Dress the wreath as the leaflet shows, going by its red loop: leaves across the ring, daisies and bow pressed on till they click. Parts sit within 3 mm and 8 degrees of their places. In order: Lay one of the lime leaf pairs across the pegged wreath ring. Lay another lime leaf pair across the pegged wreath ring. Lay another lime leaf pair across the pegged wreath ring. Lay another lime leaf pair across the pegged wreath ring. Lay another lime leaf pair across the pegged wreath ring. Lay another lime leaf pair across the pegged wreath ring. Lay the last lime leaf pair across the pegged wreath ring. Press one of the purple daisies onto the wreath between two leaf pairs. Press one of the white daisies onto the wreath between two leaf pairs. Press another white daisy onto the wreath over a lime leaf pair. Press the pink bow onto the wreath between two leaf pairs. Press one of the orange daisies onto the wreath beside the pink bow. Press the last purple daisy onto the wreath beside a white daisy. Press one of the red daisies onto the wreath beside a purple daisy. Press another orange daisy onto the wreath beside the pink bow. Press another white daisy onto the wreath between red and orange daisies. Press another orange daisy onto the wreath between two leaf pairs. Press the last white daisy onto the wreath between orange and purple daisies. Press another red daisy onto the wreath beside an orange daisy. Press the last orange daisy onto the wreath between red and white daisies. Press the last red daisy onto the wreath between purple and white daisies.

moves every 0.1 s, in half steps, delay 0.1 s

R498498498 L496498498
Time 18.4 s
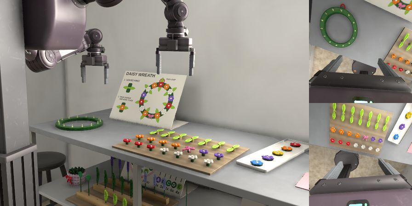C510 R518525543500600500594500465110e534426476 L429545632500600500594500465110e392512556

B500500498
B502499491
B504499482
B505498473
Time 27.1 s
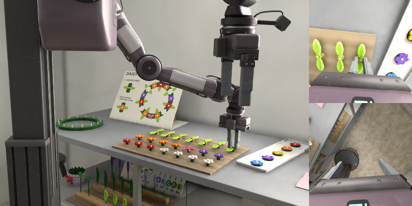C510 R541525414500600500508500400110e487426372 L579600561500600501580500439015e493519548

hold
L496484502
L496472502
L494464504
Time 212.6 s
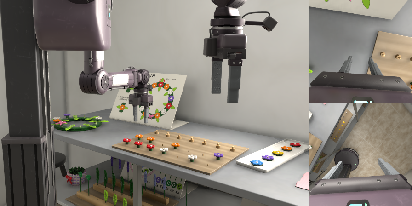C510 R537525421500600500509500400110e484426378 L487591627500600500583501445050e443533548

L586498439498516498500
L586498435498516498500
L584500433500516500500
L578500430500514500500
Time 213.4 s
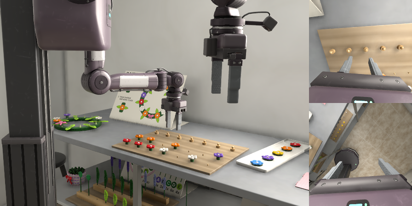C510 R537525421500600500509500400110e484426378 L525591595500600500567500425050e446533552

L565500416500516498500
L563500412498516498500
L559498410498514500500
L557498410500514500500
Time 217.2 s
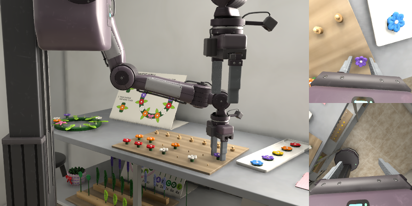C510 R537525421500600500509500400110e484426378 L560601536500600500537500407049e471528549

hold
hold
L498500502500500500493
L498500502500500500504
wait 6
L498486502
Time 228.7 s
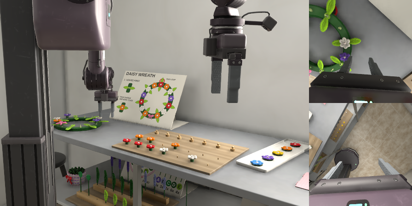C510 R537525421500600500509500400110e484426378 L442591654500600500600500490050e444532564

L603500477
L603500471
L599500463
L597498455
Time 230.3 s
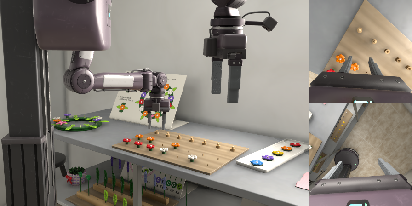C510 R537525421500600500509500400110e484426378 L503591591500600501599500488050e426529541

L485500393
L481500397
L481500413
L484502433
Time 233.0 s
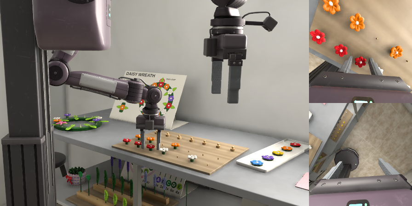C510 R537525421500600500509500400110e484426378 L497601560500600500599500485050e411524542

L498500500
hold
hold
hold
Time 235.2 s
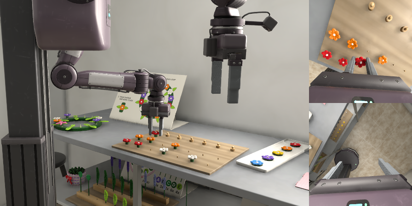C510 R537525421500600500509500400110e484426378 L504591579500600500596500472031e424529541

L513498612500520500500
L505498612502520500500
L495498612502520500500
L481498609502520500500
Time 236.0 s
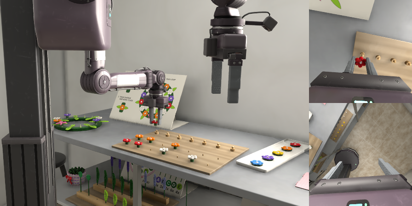C510 R537525421500600500509500400110e484426378 L498591625500600499584500445031e446533552

L406498559500520500500
L400498549500518502500
L395500537502518502500
L391500529502520500500
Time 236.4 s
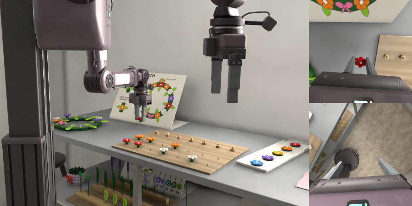C510 R537525421500600500509500400110e484426378 L478591638500600500574500433031e446533554

L391498523500520500500
L391498519500520500500
L389500515500520502500
L390500513500518502500
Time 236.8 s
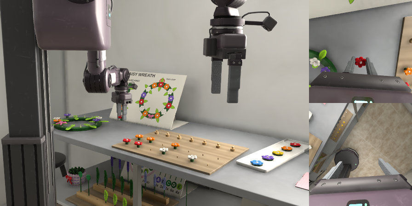C510 R537525421500600500509500400110e484426378 L454591643501600500563500422031e445533555

L398498511500516500500
L408498507500516500500e489498526
L422500504500514502500
L434500504500510502500
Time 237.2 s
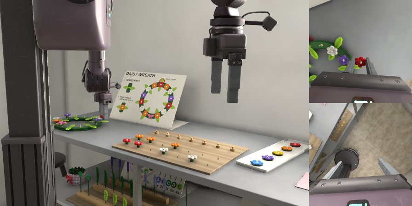C510 R537525421500600500509500400110e484426378 L432591645500600500553500415031e443532560

L450500504500508500500
L464498503500506500500
L476498501500504500500
L484500500
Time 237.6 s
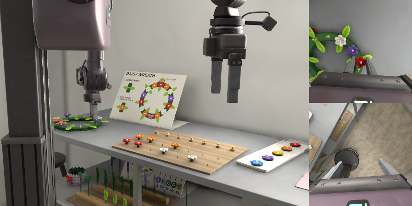C510 R537525421500600500509500400110e484426378 L423591646500600500548500412031e441532562

L492500500
hold
hold
hold
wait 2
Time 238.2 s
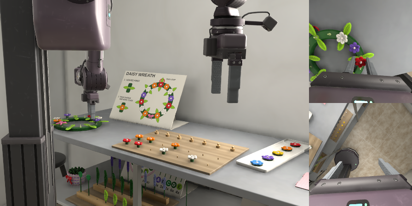C510 R537525421500600500509500400110e484426378 L421591646500600500547500412031e441532562

hold
L498500498
L498500496
L498498498
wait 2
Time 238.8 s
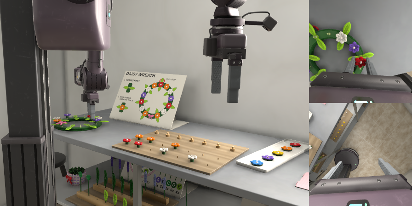C510 R537525421500600500509500400110e484426378 L421591646500600500547500412031e441532562

L494508498
L490514496
L488518496
L492518498500498500500
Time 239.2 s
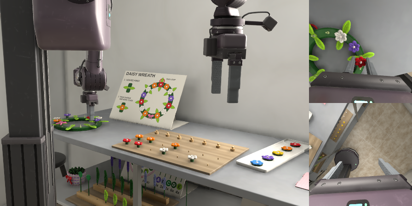C510 R537525421500600500509500400110e484426378 L420594645500600500547500412031e439532562

L496514498
L498512500
L498512500
L498512500
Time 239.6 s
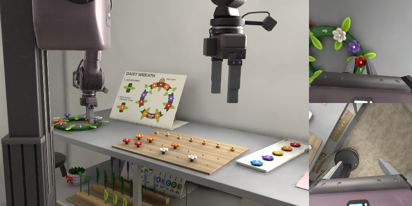C510 R537525421500600500509500400110e484426378 L419597645500600500548500412031e437532561

L498512500
L498512500
hold
L498506500
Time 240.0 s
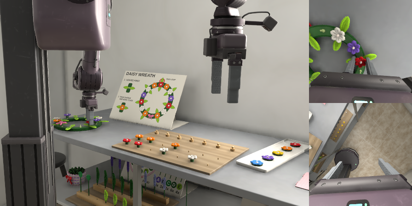C510 R537525421500600500509500400110e484426378 L419598645500600500548500412031e436531562

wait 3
L498500500
L498494500
hold
hold
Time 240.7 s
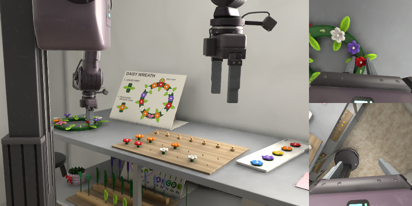C510 R537525421500600500509500400110e484426378 L419598645500600499548499412031e437532561

hold
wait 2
L498500500
L498504500
L498504500
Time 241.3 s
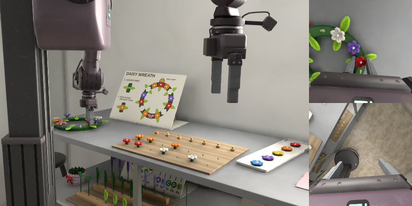C510 R537525421500600500509500400110e484426378 L419598645500600500548500412031e436532561

L498504498502500500514
L498504498502500500510
hold
hold
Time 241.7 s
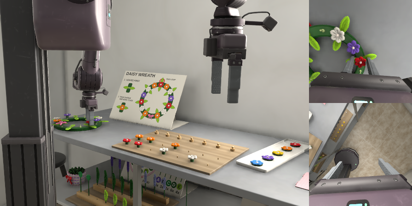C510 R537525421500600500509500400110e484426378 L419599645500600500548500412045e436532561

L498498500
L498482500
L500468500
L504466500
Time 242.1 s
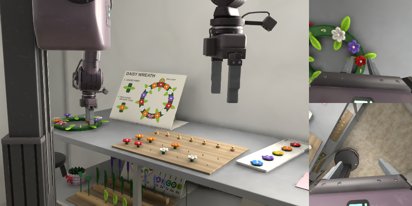C510 R537525421500600500509500400110e484426378 L419596645500600500548501412041e437532561

L508472500498498500509
L526482499498496500500
L546490499500492500500
L572498496500486500500
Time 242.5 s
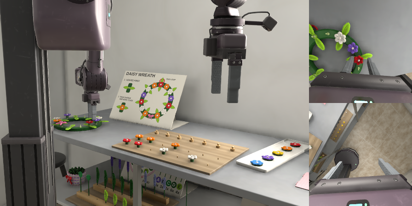C510 R537525421500600500509500400110e484426378 L424591645500600500550500413041e441532561

L592500495500482500500
L602500491500480498500
L603498485500480498500
L601498481500480500500
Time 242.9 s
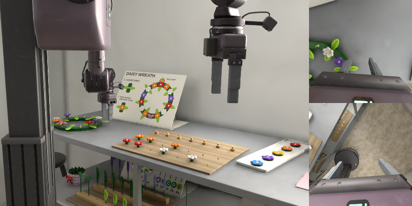C510 R537525421500600500509500400110e484426378 L444591643500600500562500421050e445533556

L599500477500480500500
L595500469500480498500
L595500465500482498500
L595500459500482500500
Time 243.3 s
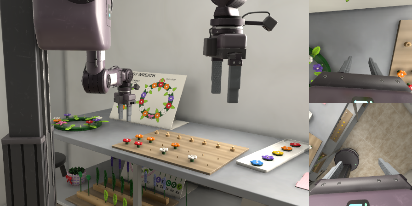C510 R537525421500600500509500400110e484426378 L469591636500600500574500433050e445533550

L591500453500480500500
L586500445500480498500
L582500438500480498500
L578498434500480500500
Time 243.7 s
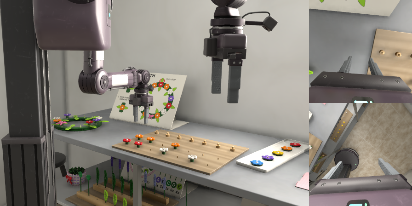C510 R537525421500600500509500400110e484426378 L489591624500600500584500445050e442533547

L572498430500482500500
L566500424500482498500
L562500420498480498500
L557500416498480500500
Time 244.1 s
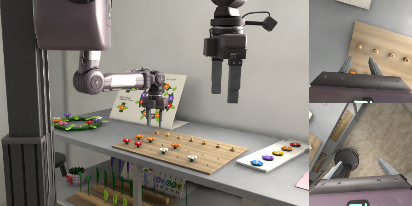C510 R537525421500600500509500400110e484426378 L504591607500600500591500458050e438532545

L553498412500482500500
L547500409500482498500
L543500407500480498500
L539498405498480498500
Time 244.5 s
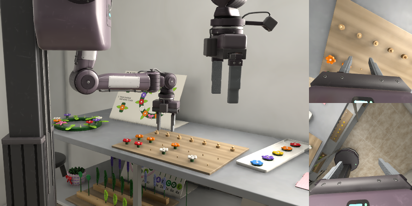C510 R537525421500600500509500400110e484426378 L514591589500600501595500470050e435532546

L533500407498482500500
L525500419500484500500
L518500437500488500500
L511498458498492498500
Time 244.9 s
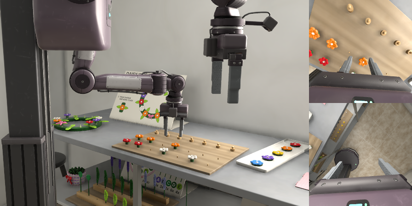C510 R537525421500600500509500400110e484426378 L521591569500600501599501484050e433532550

L505498476498496498500
L500500490498498500500
hold
L500500502500500500500
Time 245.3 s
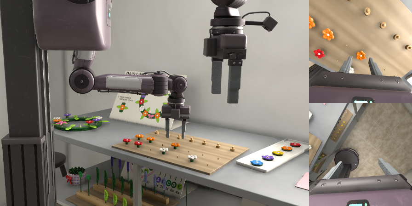C510 R537525421500600500509500400110e484426378 L522591565500600500599500487050e433532550

hold
L498498502
hold
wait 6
L498512502
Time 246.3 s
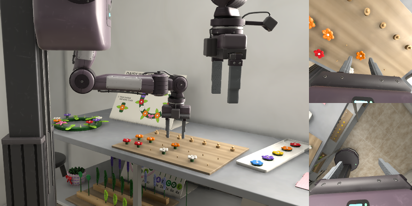C510 R537525421500600500509500400110e484426378 L522591565500600500599500486050e433532550

L498524502
L500532502
L498534502
L498530500
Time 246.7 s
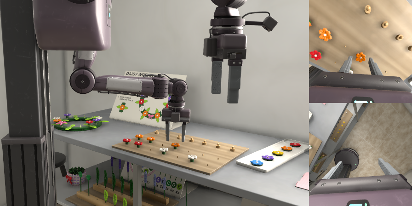C510 R537525421500600500509500400110e484426378 L522596565500600500599500486050e434532549

L498522500
L498514502
hold
L498502502
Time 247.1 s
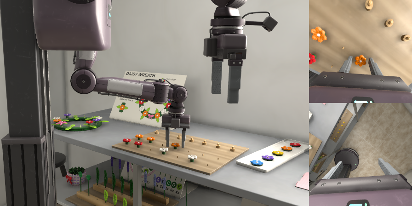C510 R537525421500600500509500400110e484426378 L522601565500600500599500486050e434532548

L498500500500500498478
hold
hold
hold
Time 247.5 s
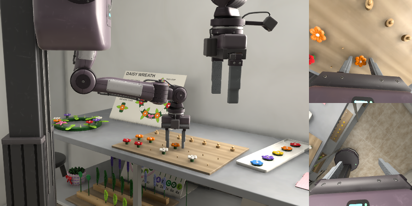C510 R537525421500600500509500400110e484426378 L522601565501600500599500486050e434532548

hold
hold
hold
hold
L498486502
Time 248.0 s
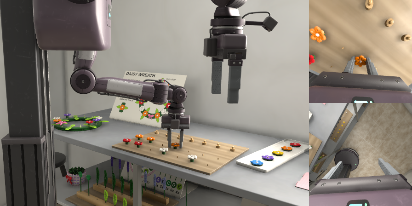C510 R537525421500600500509500400110e484426378 L522601565500600500599500486034e434532548

L498474504
L498464506
L496460510
L491466528500494500500
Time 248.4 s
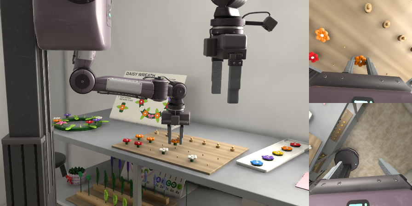C510 R537525421500600500509500400110e484426378 L522595566501600500599499486034e433532549

L484476550500490500500
L478488575498486500500
L471496595500480500500
L463500603500478502500
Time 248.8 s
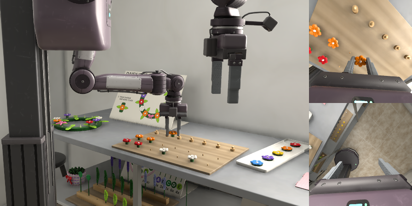C510 R537525421500600500509500400110e484426378 L518591579501600499600499495034e434532547

L459500603500480500500
L455500601500480500500
L449500596502480500500
L445500594502480500500
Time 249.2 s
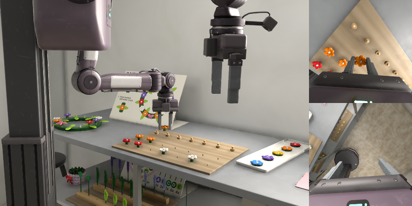C510 R537525421500600500509500400110e484426378 L509591601500600499599500511034e438532546

L439500592502478500500
L435498588500478500500
L429498584500480500500
L422500578502480502500
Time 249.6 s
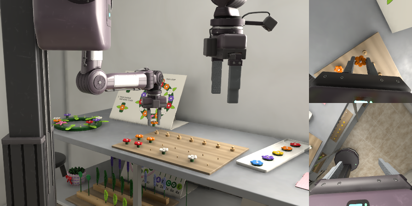C510 R537525421500600500509500400110e484426378 L496591621501600499596499527034e443533549

L418500570502480502500
L410498563500478500500
L406498555500478500500
L403500547500480500500
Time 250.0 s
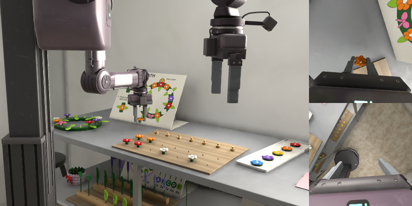C510 R537525421500600500509500400110e484426378 L478591636501600499591500542034e445533553

L399500541502480500500
L397500531502480502500
L393498523500480502500
L391498515500478500500
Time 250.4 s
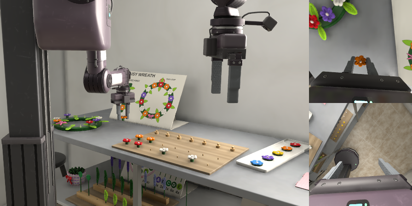C510 R537525421500600500509500400110e484426378 L456591644500600500583500556034e445533555

L392500507500478500500
L390500501500480502500
L390498495500480502500
L392498489500478500500
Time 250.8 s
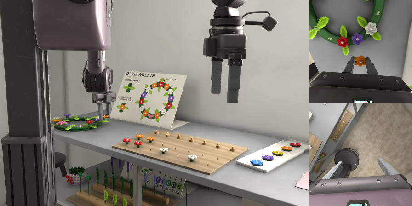C510 R537525421500600500509500400110e484426378 L432591646500600500573500568034e444532557

L392500485500480500500
L400500483500482502500
L413500481500482502500
L427500482500484500500
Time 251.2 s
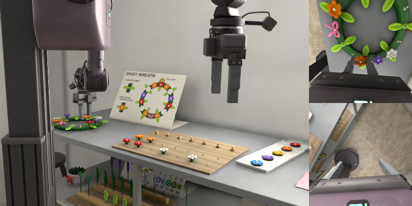C510 R537525421500600500509500400110e484426378 L409591643500600500562500579034e442532559

L438500484500488500500
L452498487500492502500
L464498489500494502500
L476500493500496500500
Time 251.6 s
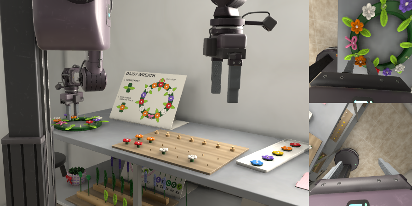C510 R537525421500600500509500400110e484426378 L397591639500600500555500584034e440532561

L484500496
L492500498500498500500
hold
hold
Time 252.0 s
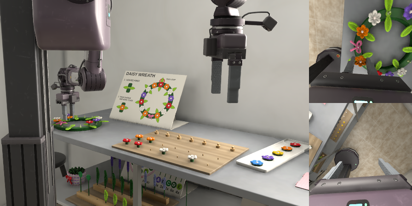C510 R537525421500600500509500400110e484426378 L395591639500600500553500585034e439532561

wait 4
L498500498
hold
hold
hold
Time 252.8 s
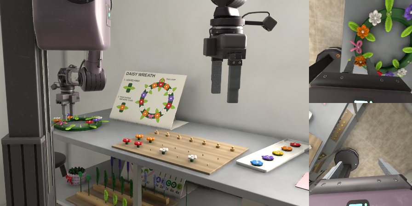C510 R537525421500600500509500400110e484426378 L395591638500600500553500585034e440532561

L506506494
L510514490500498500500
L510518492
L506518496500498500500
